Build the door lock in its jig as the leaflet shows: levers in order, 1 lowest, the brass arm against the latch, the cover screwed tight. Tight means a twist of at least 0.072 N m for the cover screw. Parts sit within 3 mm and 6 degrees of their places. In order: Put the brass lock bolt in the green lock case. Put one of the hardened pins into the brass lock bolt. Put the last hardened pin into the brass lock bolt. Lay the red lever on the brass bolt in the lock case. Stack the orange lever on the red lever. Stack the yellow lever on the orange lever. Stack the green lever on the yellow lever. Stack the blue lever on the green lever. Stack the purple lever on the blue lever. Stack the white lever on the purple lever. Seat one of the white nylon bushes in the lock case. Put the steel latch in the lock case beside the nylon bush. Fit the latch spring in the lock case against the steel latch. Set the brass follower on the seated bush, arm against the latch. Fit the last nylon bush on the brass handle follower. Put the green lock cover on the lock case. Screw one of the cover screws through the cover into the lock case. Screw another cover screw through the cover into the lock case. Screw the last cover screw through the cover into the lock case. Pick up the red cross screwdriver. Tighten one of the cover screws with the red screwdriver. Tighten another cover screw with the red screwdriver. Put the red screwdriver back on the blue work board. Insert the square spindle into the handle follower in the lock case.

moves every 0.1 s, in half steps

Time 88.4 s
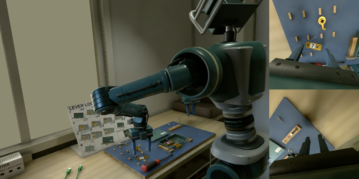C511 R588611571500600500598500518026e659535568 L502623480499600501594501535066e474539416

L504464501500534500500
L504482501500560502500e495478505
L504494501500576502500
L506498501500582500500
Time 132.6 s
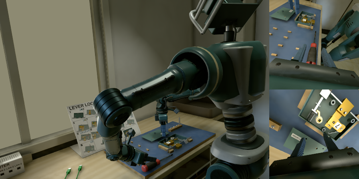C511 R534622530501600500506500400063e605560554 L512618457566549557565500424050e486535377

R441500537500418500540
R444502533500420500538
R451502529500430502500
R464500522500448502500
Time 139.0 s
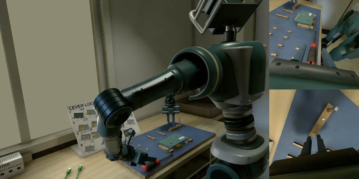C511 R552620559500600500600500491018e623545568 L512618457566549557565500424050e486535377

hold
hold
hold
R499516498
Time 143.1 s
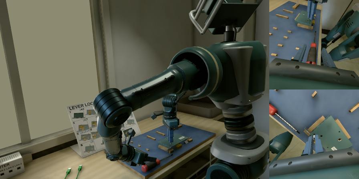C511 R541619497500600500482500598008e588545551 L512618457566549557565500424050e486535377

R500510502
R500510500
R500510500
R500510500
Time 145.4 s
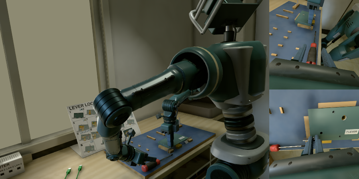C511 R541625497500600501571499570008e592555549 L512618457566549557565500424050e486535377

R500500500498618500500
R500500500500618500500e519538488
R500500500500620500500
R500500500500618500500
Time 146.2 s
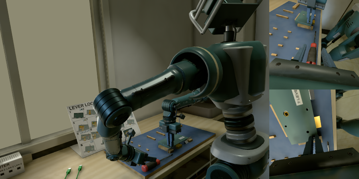C511 R541625497501600500557500418008e600571542 L512618457566549557565500424050e486535377

R500498500500616500500
R500498500500618500500
R500500500500620500500e510520484
R500500500500618500500e502504499
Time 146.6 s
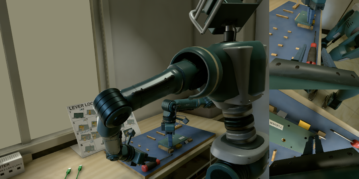C511 R541625497501600500475500403008e603577537 L512618457566549557565500424050e486535377

R500500498498616500500e499498504
R500500498500618500500e499498504
R500500498500618500500e502502499
R500500498500618500500e503502497
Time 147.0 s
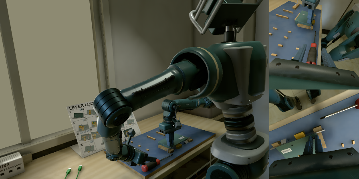C511 R541625497501600500410501456008e603577538 L512618457566549557565500424050e486535377

R500500498498616500500e502500500
R500500498498616501500
R500500498500618502500e515526475
R499500498500612500510
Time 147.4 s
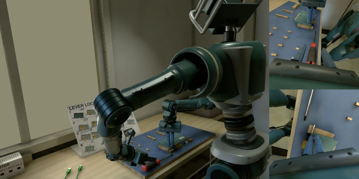C511 R541626497500600500408500539008e605580535 L512618457566549557565500424050e486535377

R499500498498570500508
R500500500498528500500
R501500502500504500500
hold
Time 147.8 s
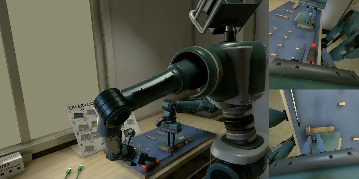C511 R541626497500600500425500566016e606583532 L512618457566549557565500424050e486535377

R500500500
hold
hold
R500500500500450500500
R500498500500402500500
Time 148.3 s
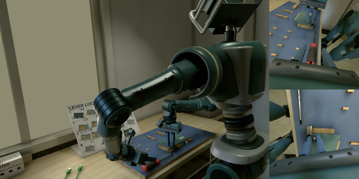C511 R541625497500600500411500546016e606581533 L512618457566549557565500424050e486535377

R500498502502380500500
R500500500500378500500
R500500500500380500500
R500500500500380500500
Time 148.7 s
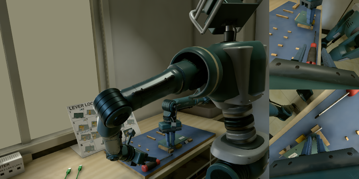C511 R541625497500600500408500461016e601573541 L512618457566549557565500424050e486535377

R500498500500380500500
R500498500500378500500
R500500500500378500500
R500500500500380500500
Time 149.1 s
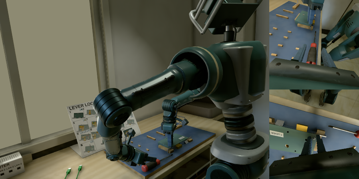C511 R541625497500600500462500407016e597564546 L512618457566549557565500424050e486535377

R500500500500380500500
R502498500500380500500
R502498500500378500500
R500500500500378500500
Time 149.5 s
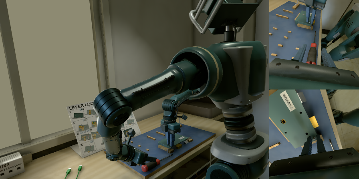C511 R541625497500600500557500418016e593556549 L512618457566549557565500424050e486535377

R500500500500380500500
R500500500500380500500
R500500500500380500500
R500500500500378500500e485474500
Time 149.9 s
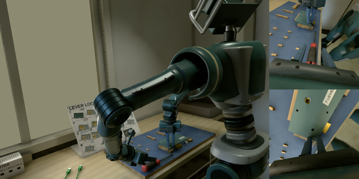C511 R541625497500600500600500491016e589549550 L512618457566549557565500424050e486535377

R500498500500378500500
R500500500500378500500
R500500500500380500500
R500500502500378500500
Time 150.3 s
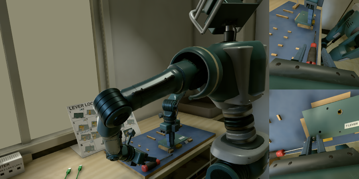C511 R541625497500600500570500572016e586543550 L512618457566549557565500424050e486535377

R500500500500378500500
R500500500500380500500
R500500500500380500500
R500500502500386500500
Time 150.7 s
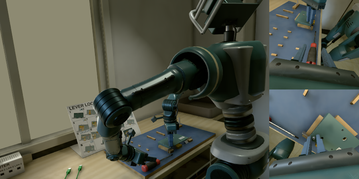C511 R541625497500600500489500599016e583537549 L512618457566549557565500424050e486535377

R502500500500428498500
R500500500500474500500
R500500500500496500500
hold
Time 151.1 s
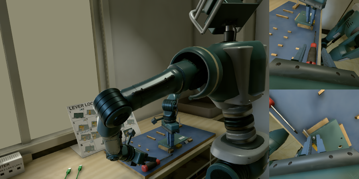C511 R541625497500600500468500595016e582535549 L512618457566549557565500424050e486535377

R500500500500508500484
R500500500500548500500
R500500500500592500500
R500500502502614500500
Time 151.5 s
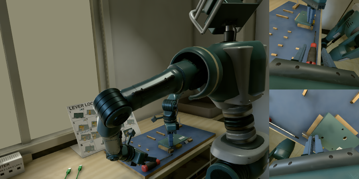C511 R541625497500600500512500599008e583537549 L512618457566549557565500424050e486535377

R500500502502616500500
R500500502500616500500
R500500502500618500500
R500500502500618500500
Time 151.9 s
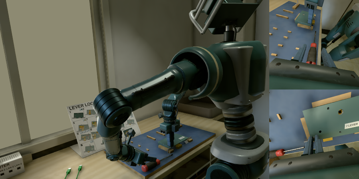C511 R541625497500600500583500556008e586543550 L512618457566549557565500424050e486535377

R500500502500614500500
R501500502500588500500
R501500502500558500500
R501500502500542500500
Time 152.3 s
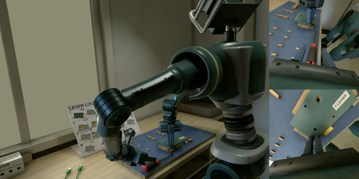C511 R541625497500600500600500506008e588547550 L512618457566549557565500424050e486535377

R501500502502538500500
R501500502502538499500
R501500502500544498500
R501500502500570500500
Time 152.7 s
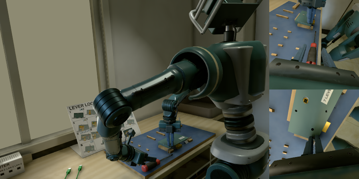C511 R541625497500600500595500470008e589550550 L512618457566549557565500424050e486535377

R501500502500600500500
R501500502500614500500
R501500502500618500500
R501500502500618498500
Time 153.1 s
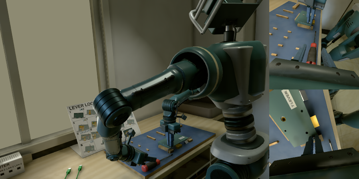C511 R541625497500600500542500409008e593556549 L512618457566549557565500424050e486535377

R504500501500618498500
R504500501500618500500
R502500500500618500500
R502500500500616498500
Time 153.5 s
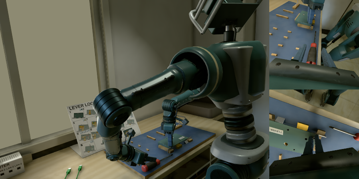C511 R541625497500600500459500409008e597564546 L512618457566549557565500424050e486535377

R502500500499618498500
R502500499500618500500
R502500499500620500500
R500500498500618500500
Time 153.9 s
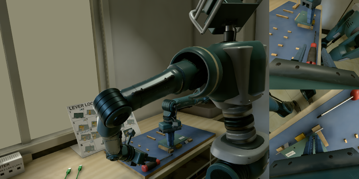C511 R541625498501600501404501472008e601572542 L512618457566549557565500424050e486535377

R500500498498618500500
R500500498498618500500
R500500498500610502510
R500500498500570500508
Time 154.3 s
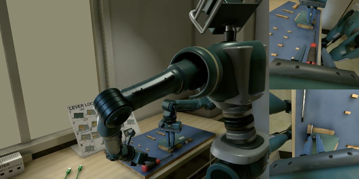C511 R541625497500600500413500550016e605580535 L512618457566549557565500424050e486535377

hold
R498500500500504500500
R498500500500492500500
R500500500500452500500
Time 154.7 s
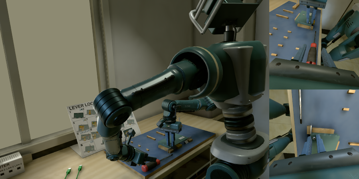C511 R541625497501600500415500552016e605581534 L512618457566549557565500424050e486535377

R500500500500408500500
R500500500500386500500
R500500500500384500500
R500498500500384500500
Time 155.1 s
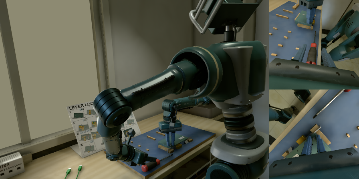C511 R541625497501600501405501470016e601573540 L512618457566549557565500424050e486535377

R500498500500382500500
R502500500500384500500
R502500500500384500500
R500500500500384500500
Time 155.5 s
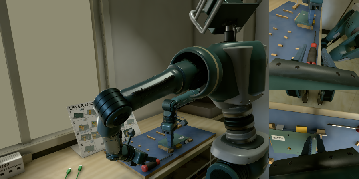C511 R541625497500600500460500408016e597565546 L512618457566549557565500424050e486535377

R498498500500384500500
R500498500500382498500
R500500500500382498500
R500500500500384500500
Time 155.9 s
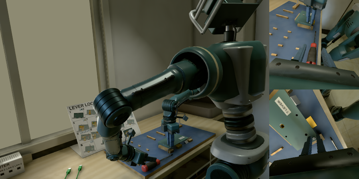C511 R541625497501600501543500410016e593557548 L512618457566549557565500424050e486535377

R500500502500382500500
R500500500500382500500
R500500500500382500500
R500498500500384500500
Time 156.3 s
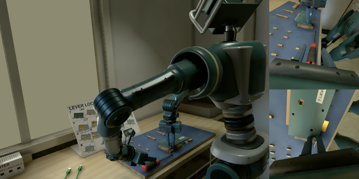C511 R541625497500600501593500464016e589550550 L512618457566549557565500424050e486535377

R500498500500384500500
R500500500499384498500e489478501
R500502500500384498500
R500500500500384500500
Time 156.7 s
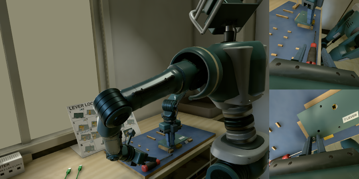C511 R541625497500600501583499556016e586544550 L512618457566549557565500424050e486535377

R500500500500384500500
R500500500500382500500
R500500500500382500500
R500500500500382500500
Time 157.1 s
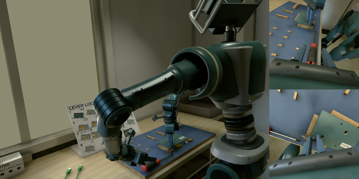C511 R541625497500600500512500599016e584539549 L512618457566549557565500424050e486535377

R500500500500392500500
R500500500500430498500
R498500501500474500500
R500500502500496500500
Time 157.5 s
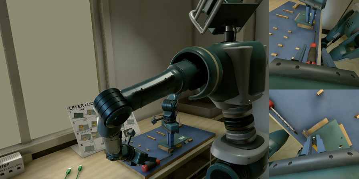C511 R540625497500600500470500595016e582535549 L512618457566549557565500424050e486535377

hold
hold
hold
R500500500500548500484
R500500500500596500500
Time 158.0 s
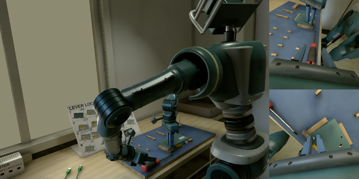C511 R541625498500600500473500596016e582536549 L512618457566549557565500424050e486535377

R500502498500618500500
R500500502500618500500
R500500502500618500500
R500500502500618500500
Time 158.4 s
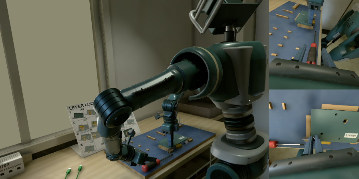C511 R541625497500600500563500577007e585541550 L512618457566549557565500424050e486535377

R500500502500616500500
R500500502500618500500
R500500502500618500500
R500500502500618500500
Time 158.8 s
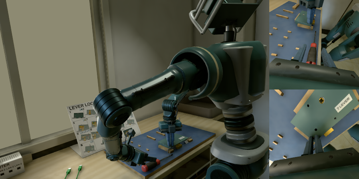C511 R541625497500600500600500503007e588548550 L512618457566549557565500424050e486535377

R500500502502618500500
R500500502502618500500
R500500502500618500500
R500500500500618500500
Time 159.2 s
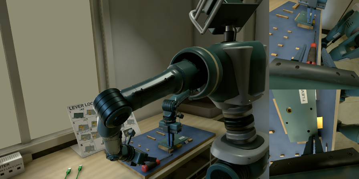C511 R541625497500600500567500426007e591554549 L512618457566549557565500424050e486535377

R500500500500618500500
R500500500500618500500
R500500500500618500500
R500500500500618500500
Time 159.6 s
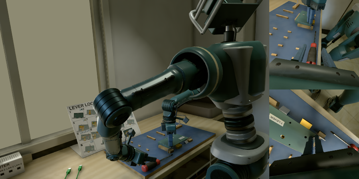C511 R541625497501600500487501401007e595562547 L512618457566549557565500424050e486535377

R500500500500618502500
R500500500500616502500
R500500500500616500500
R500500500498618500500
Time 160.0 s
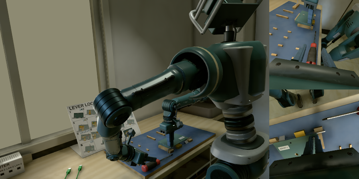C511 R541625497500600501416501445007e600570543 L512618457566549557565500424050e486535377

R500500500498618500500
R498500500500618500500
R498500500500616500500
R498500500500608502510
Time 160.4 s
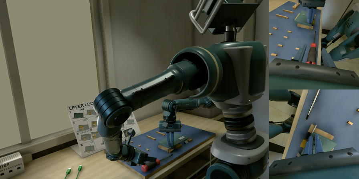C511 R541625497501600500404501527007e604578537 L512618457566549557565500424050e486535377

R498500500500572502508
hold
hold
R500500498500492500500
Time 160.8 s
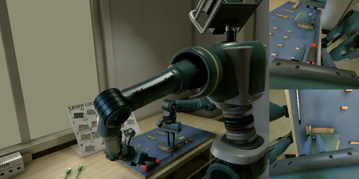C511 R541625497500600500417500556015e605581534 L512618457566549557565500424050e486535377

R500500498500452500500
R500500500500408500500
R500500500500386500500
R502500500500382498500
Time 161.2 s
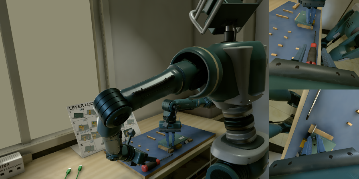C511 R541625497500600500400500505015e603576539 L512618457566549557565500424050e486535377

R502500500500382498500
R500500502500382500500
R500500500500384500500
R500498500500382500500
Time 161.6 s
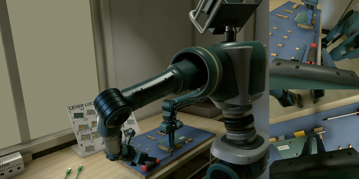C511 R541625497501600500431501427015e598567544 L512618457566549557565500424050e486535377

R500498500500382500500
R500498500500384500500
R500500500500382500500
R500500500500382500500
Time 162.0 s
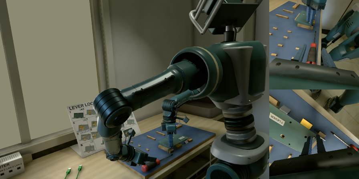C511 R541625497500600501500501400015e594559548 L512618457566549557565500424050e486535377

R500500500500384500500
R500500500500382500500
R500500500500384500500
R500498500500384500500
